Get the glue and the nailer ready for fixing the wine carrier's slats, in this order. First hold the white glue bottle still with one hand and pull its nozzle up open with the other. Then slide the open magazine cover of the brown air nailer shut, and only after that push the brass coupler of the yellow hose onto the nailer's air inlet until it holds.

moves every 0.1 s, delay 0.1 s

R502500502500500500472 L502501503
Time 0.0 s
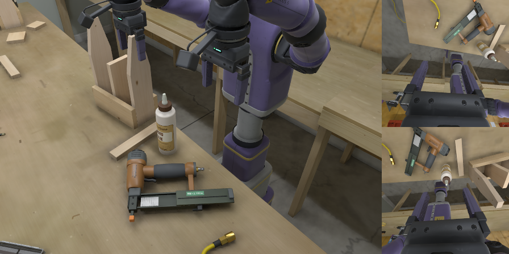C541 R462589422500600500433500574068e475566472 L513579365500600500432500574068e554558395

R503502503499501501500 L500506507499502503500
R505507504499503502500 L498515514499505507500
R507509505499503503500e496501509 L497520518499507510500
R507510506498503503500e496499511 L496522519498508511500
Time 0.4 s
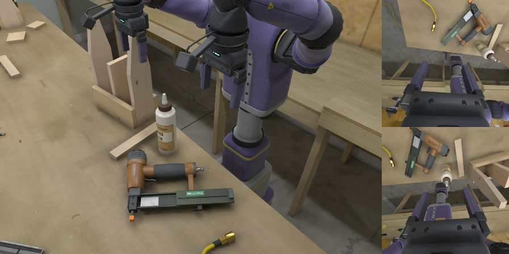C541 R463591423498600499435499576068e474567474 L511584368494600499436497577068e560558392

R508512507497505504500e495500513 L493528524498510514500
R509515508497507505500e496499514 L490535530498513518500
R510517508497507505500e496500513 L489538533498514520500
R511518508497507505500 L490538534498514520500
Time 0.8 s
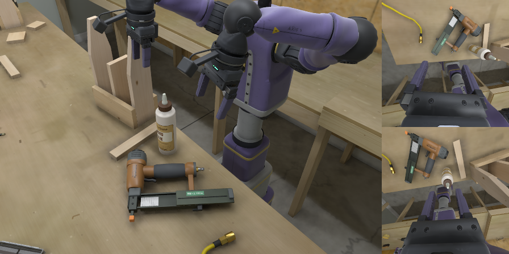C541 R467597426490599496442498581040e471566481 L507598379470595497452488587068e575562386

R511518508497507505500 L490538534497515520500
R510517508497507505500 L490538534497515520500
R510517508497506505500 L490537534498515519500
R510517509497506505500 L490537534498515519500e500520493
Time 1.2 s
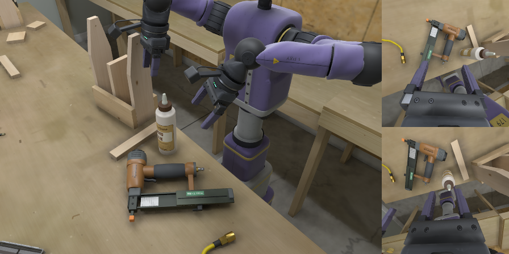C541 R471606428481598493451497587040e469567486 L502615393444582502477482596068e584572381

R510517509497507505500 L490537534497514520500
R510516508497507505500 L491537536497515520500
R510516508497507505500 L492537537498516519500
R510517508497507505500 L492537537498515519500
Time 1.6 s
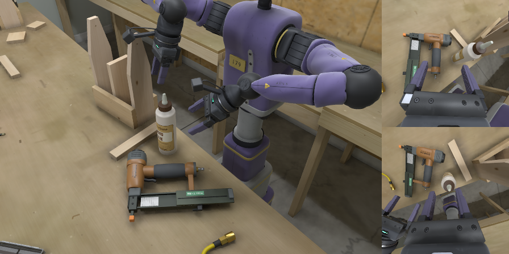C541 R475613432472595490460498592040e468569489 L497631407424563514504484599068e582583377

R511517508497507505500 L492536536498515520500
R511517508498507505500 L493536535498515520500
R511517508498506505500 L493537536497515520500
R510516508497506505500 L494535534497514519500
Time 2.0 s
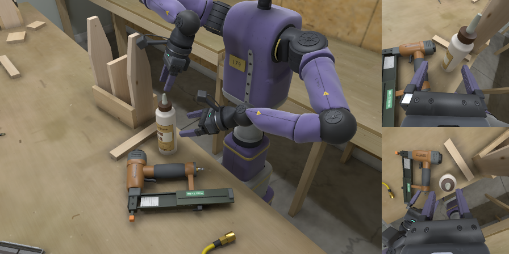C541 R480621435463592490471499596040e468570487 L493647422413539531530492595068e578609378

R506510506498504503500 L498523522498508512500
L501510509
L501502502
hold
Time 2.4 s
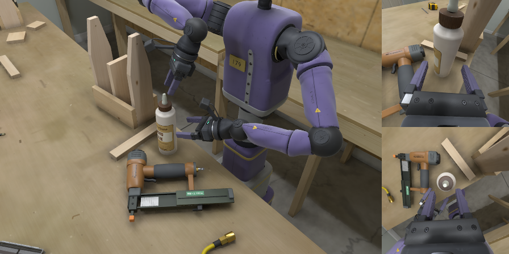C541 R482625436459591489475500597040e468570485 L491656430412528538540500592068e579627385

hold
hold
R502499502 L502499502
hold
hold
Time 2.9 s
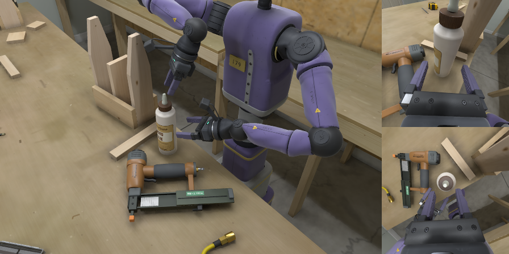C541 R482625436459591490475500597040e468570485 L491656430412528538540500592068e580626385

hold
R498508501 L489500506500501501500
R496515500 L477501512
R494516500 L474500513
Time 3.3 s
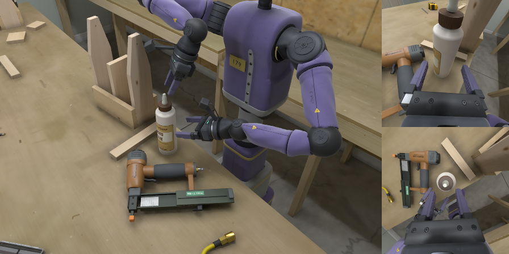C541 R481627436459591490475500597040e467572484 L488656432412527539541500591068e574628386

R494515500 L477499512
R495513500 L479499511
R496512500 L481499510
R498507500 L489499507
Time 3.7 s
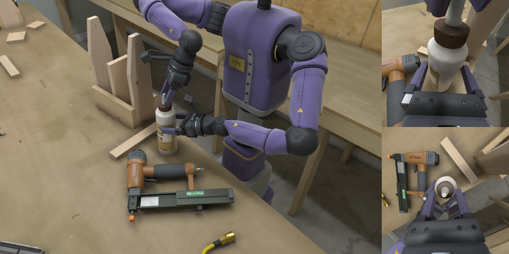C541 R478634436459591490475500597040e466576484 L478656436412527539541500591068e566629388

hold
hold
R502499500500501500460 L501499500500500500460
L501499500500500500460
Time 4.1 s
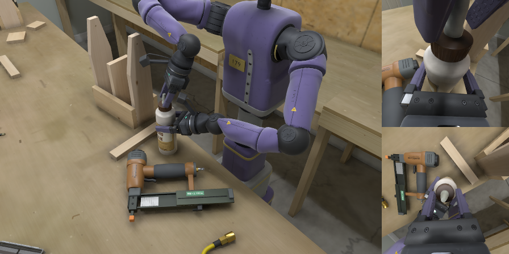C541 R477635436459591490475500597040e466577484 L475656437412527539541500591068e562629389

L501499500500500500460
L501499501500500500490
L501499501499500500490
L501499501500500500490
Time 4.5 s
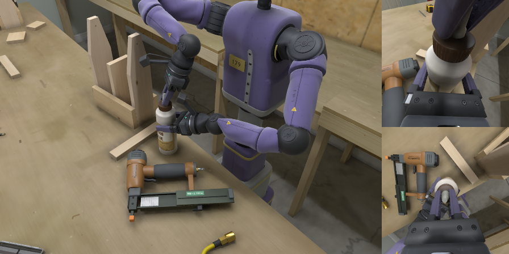C541 R477636435459591490476500597015e466577484 L475656437412527539541500591061e562629389

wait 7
R502499500
hold
hold
R502497501 L501500501
R502495501 L501501501
R502493500
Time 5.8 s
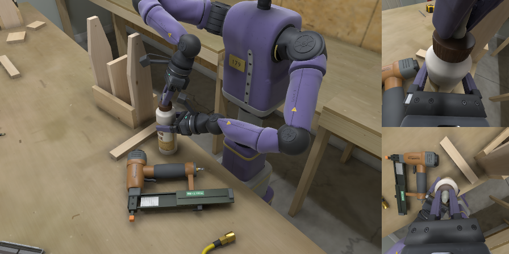C541 R478635435459591490476500597015e466577484 L475656437412527539541500591061e562629389

R501493500 L501502500
R501494500
hold
R502494501
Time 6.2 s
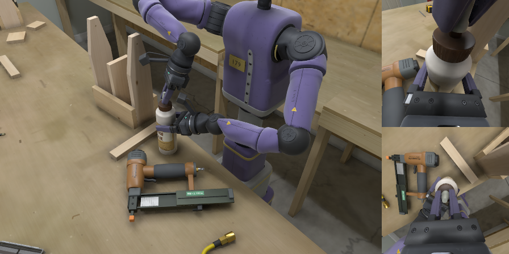C541 R477634435460591490476500597015e466576484 L475656437412527540541500591061e562629389

hold
hold
hold
R501499501500500500500 L501499500500500500500
hold
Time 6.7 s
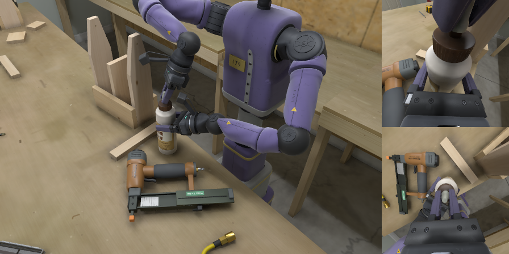C541 R477634435460591490476500597015e466576484 L475656437412527539541500591061e562629389

R502499501
L502499501
hold
R501499501 L501499500
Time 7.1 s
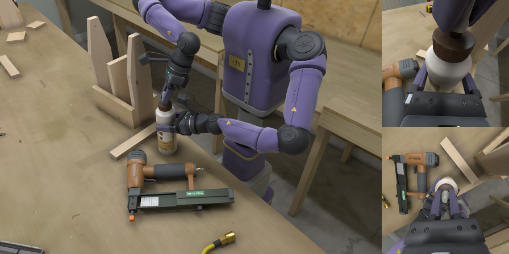C541 R477634435460591490476500597015e466576484 L475656437412527540541500591061e562629389

hold
hold
hold
R502499501500500500521 L502499501500500500515
hold
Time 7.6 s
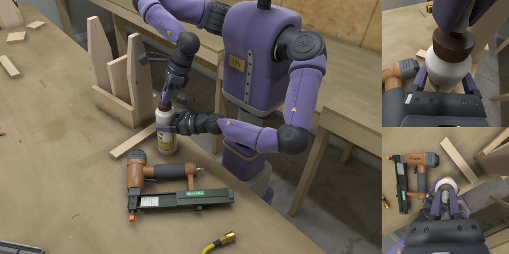C541 R477634435460591490476500597015e466576485 L475656437412527539541500591061e562629389

hold
L501499500
hold
hold
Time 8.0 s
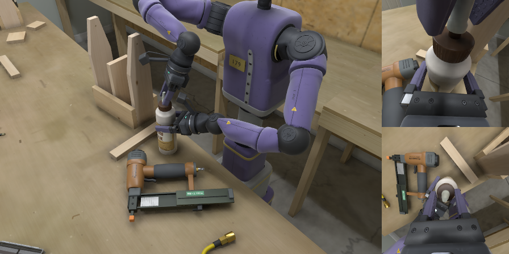C541 R477634435460591490476500597036e466576485 L475656437412527539541500591068e562629389

R501498500 L503499500
R504491501500500501500 L514500495
R508482502 L526502490
R510480503 L533501487
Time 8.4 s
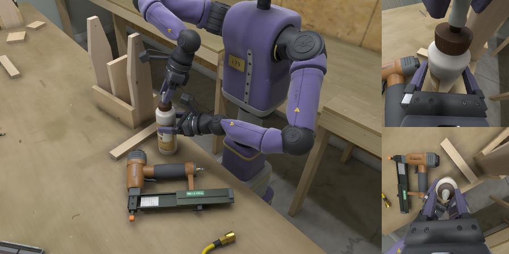C541 R478631436459591490476500597036e466575485 L479656435412527539541500591068e565629388

R510481502 L533499487499500500460
R509483499500499500500 L530499489494507501460
R509485496499498501464 L527500491488516503460
R510492488498496502500 L523500493484521503460
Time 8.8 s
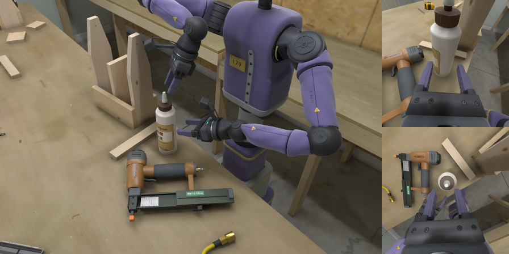C541 R482623435459591489475500597036e468571485 L493656430415529544548506588041e578626384

R512500480498494503500 L520501494482523503466
R513504477498493504500 L519501494482524503500
R514504476497492504500 L519501495482525503500
R514504476497492504500 L520501494481525503500
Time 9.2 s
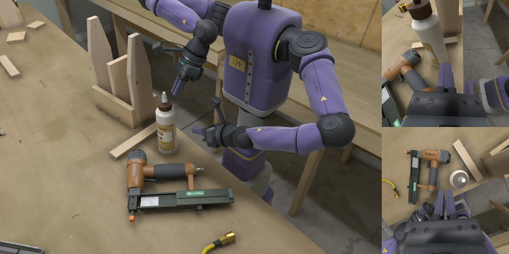C541 R487623426456588483466501594000e471570476 L501656427432539562573529562000e579613379

R513505477497492504500e511501478 L520501494481525503500e496481496
R512507477496491505500 L520502493481525503500e497484497
R511509477496491505500 L519504491481525503500e494486498
R509513480496491504500 L518505489481525503500e494485498
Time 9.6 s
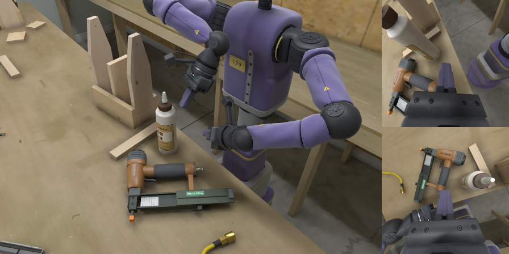C541 R493626415452584473454503589000e476570466 L510657423455555570587545520000e578604377

R507517482496490504500 L518505487481524503500
R504521486496490505500 L518506485481524503500
R502524490497490505500 L518507483481525503500
R500525494497491504500 L517509480481525503500
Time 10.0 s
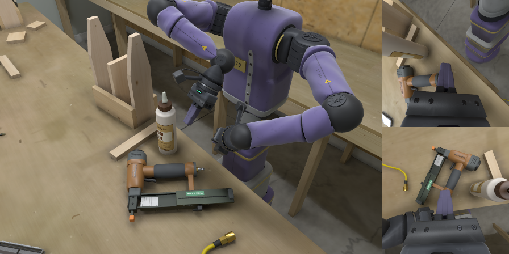C541 R495634407451579462442503581000e479575459 L518660416476573564583549475000e577598376

R497526498497492504500 L516510476481525503500
R496527501497493503500 L515511474481525503500
R496526502497494503500e498516497 L515512472481525503500
R495526502497494503500e498515498 L515512471481524503500e501501500
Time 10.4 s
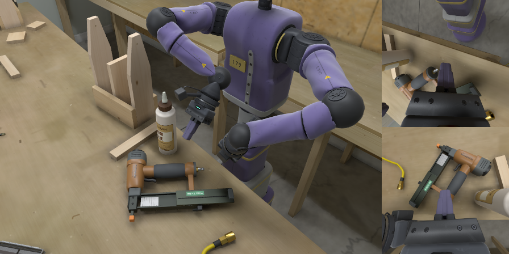C541 R494646405452574453433503574000e478582457 L525665405493588547564540434000e576595376

R495526502498493503500e496517500 L514512471481524504500
R495526503498493503500e498518499 L514512470480525504500e506503500
R495526503498494503500e498520501 L514511470480525503500e507504500
R495526502498494503500e496523503 L513511470481524503500e509505500
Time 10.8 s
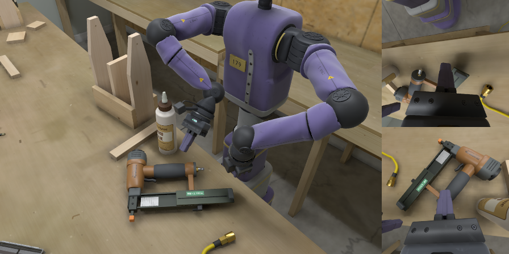C541 R492659405453570446426502567000e478590456 L531670392501598522532520407000e579595376

R495524502498494503500e495526506 L512510472481523503500e510507501
R497515503499496502500e497519505 L508506482487515502500
hold
R500500502
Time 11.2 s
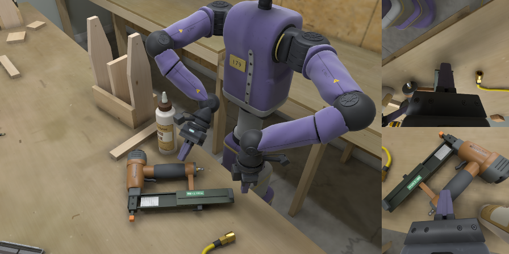C541 R490667405454567442421500561000e476599457 L535674382500600501506501400000e583597376

hold
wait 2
R500499502
R500499503
hold
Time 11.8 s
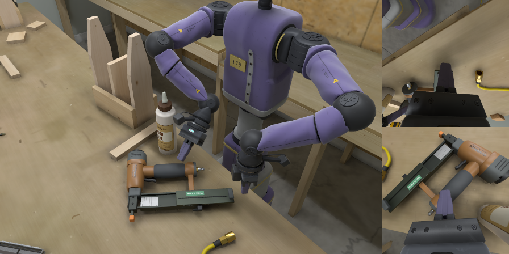C541 R490667405455567442421500561000e476599457 L535674382500600500506500400000e583597376

hold
hold
R500508502499500500500e499512503 L497502502
R499516502e499521505 L494504502
R498514502e499517505 L494504502
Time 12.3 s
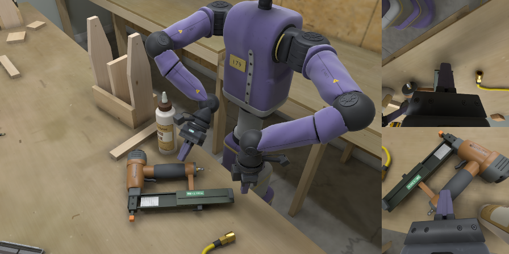C541 R490669406455567441421500561000e476601458 L535674382500600500506500400000e582598376

R500508502e499513505 L494504502
R501505502e500511504 L494505502
R501505502e500509503 L494505501
R500503501e500505502 L491502501
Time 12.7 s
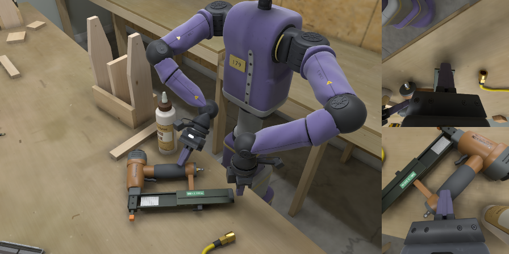C541 R489673406455567441421500562000e475608460 L532677382500600500506500400000e579599376

R500502501500499500500 L487500501
L480499500
L473498500
L469497500
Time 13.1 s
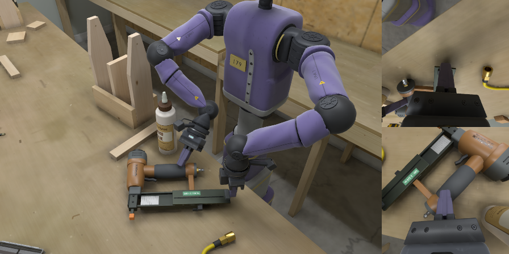C541 R489674406454566440421500561000e475609461 L526678382501600500506500400000e572600376

L467497500
L467498500
L470498501
L479498501
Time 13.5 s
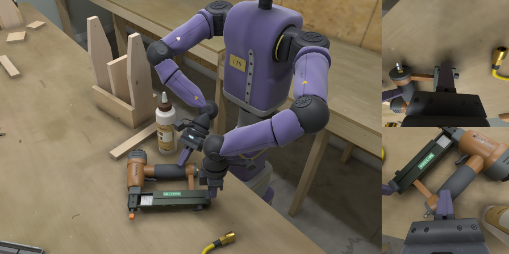C541 R489674406455566440421500561000e475609461 L512677381501600500506500400000e560602379

L488498501499501501500
L492499501
L493499501
hold
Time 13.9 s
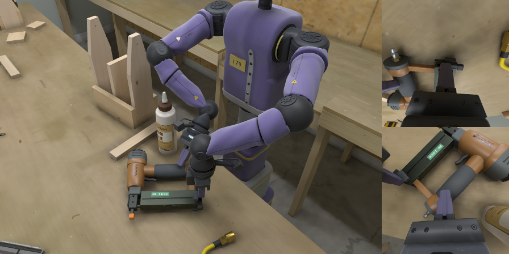C541 R489674406454566440421500561000e475609461 L505677380501600500505500400000e554603381

hold
hold
R500504502 L505488499500499500500
R500506502e501508502 L512479494500496500540
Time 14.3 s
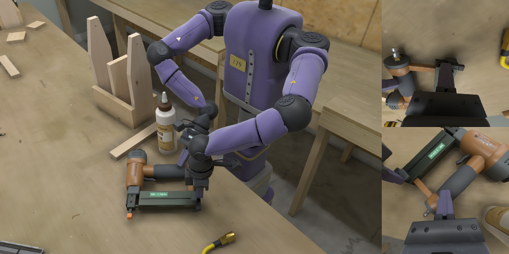C541 R489674405454566440421500561000e475609461 L504677380500600500505500400000e553603381

L517487479500491500540
L517499464500486500540
R500506502 L516504458500484500535
L516504458500483500500
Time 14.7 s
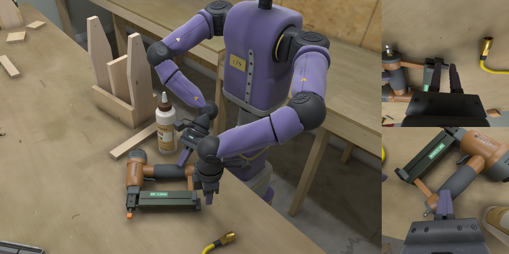C541 R489674405454565440421501561000e475610462 L510672371500600500518500402023e560600378

L517504459500483500500
L516504462499484501500
L510502477499490500500
L504500493
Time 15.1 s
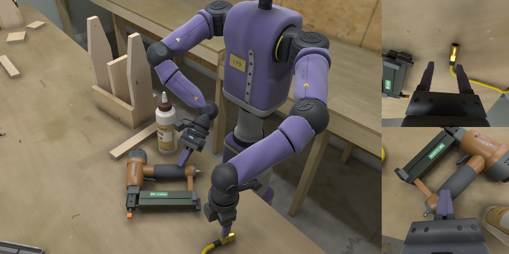C541 R489674405454565440421501561000e475610462 L517674352499600501542501409044e562604378

hold
hold
R500507502 L502509498499500500500
R500508502 L503517495
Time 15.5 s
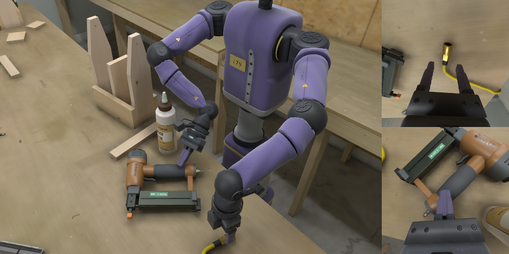C541 R489674405454565440421501561000e475610462 L518674350500600500545500410044e561604379

L502518498
L501515500
L501514501
L500513502
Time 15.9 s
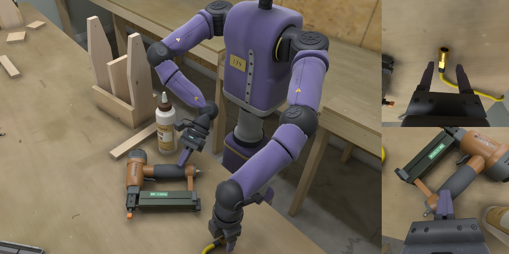C541 R489674405454565440421501561000e475611462 L519682348500600500545500411044e558610381

L500507502
hold
hold
L500499501500499500460
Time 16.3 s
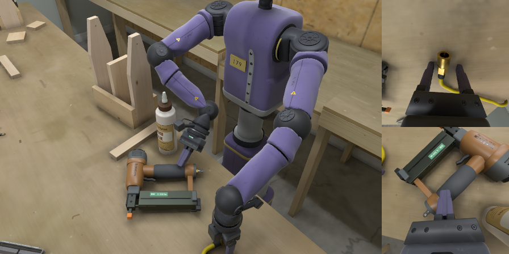C541 R489674405454565440421501561000e475611462 L519686348500600500545500410044e556613382

L500499501500499500460
L501499502499500500460
L501499502499500500467
L500499502500500500500
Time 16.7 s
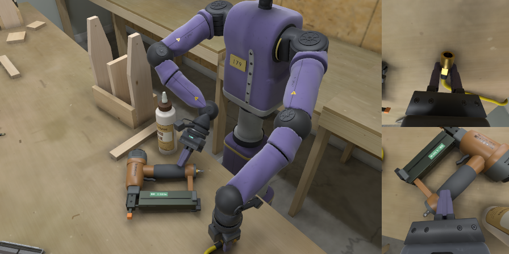C541 R489674405454565440421501561000e475611462 L519686348500600499545499411018e556613382

hold
hold
hold
hold
hold
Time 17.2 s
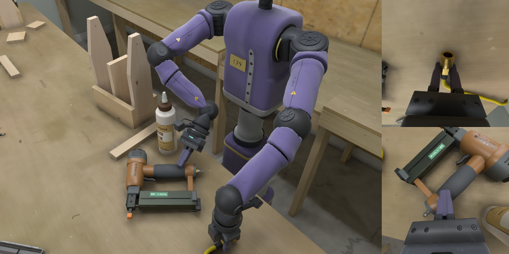C541 R489674405454565440421501561000e475611462 L519686348500600499545499411017e556613382

hold
L502481504500497499500
L504465508501492497500
L509471516502483494500
L512485522503475491500
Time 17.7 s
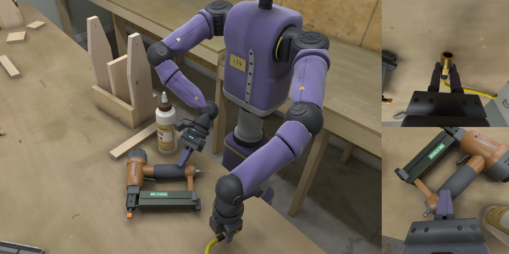C541 R489674405454565440421501561000e475611462 L520677351503600500553498415017e560607379

L513492525503472489500e501489498
L512494525503471489500
L512494526503471489500
L512495526503471489500
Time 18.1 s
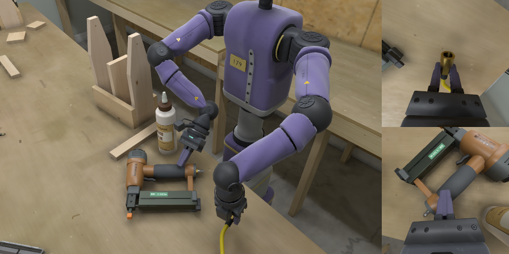C541 R489674405454565440421501561000e475611462 L526674361516598508583491445017e563602378

L512496526503471489500
L511496526503471489500
L509497526503471489500
L507499526503471489500
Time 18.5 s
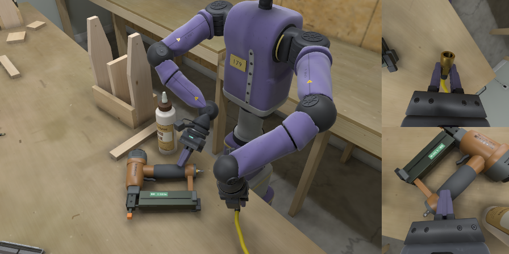C541 R489674405454565440421501561000e475611462 L530672371525594521596478484017e565600377

L506500526503471489500
L504500526502471489500
L503501525502471489500
L501503525503471489500
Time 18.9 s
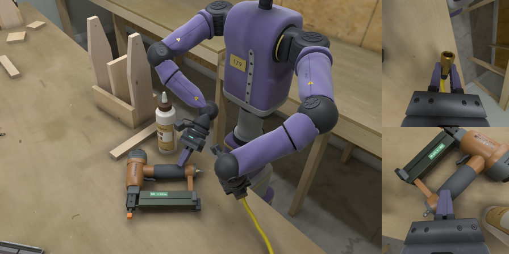C541 R489674405454565440421501561000e475611462 L532672382528589536589462525017e566601377

L499504525503472490500
L498504525503472490500
L498505525503471490500e501503500
L497506525502471490500
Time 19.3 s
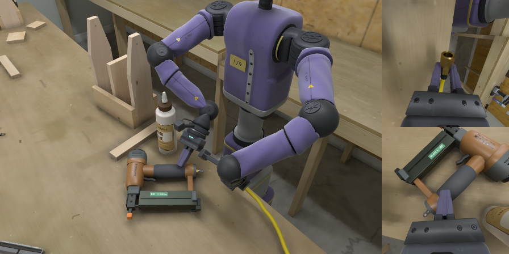C541 R489674405454565440421501561000e475611462 L532675393522583551563448557017e567604377

L495506525502471489500
L495507524503471489500
L494508524503471490500
L490508523502472491500
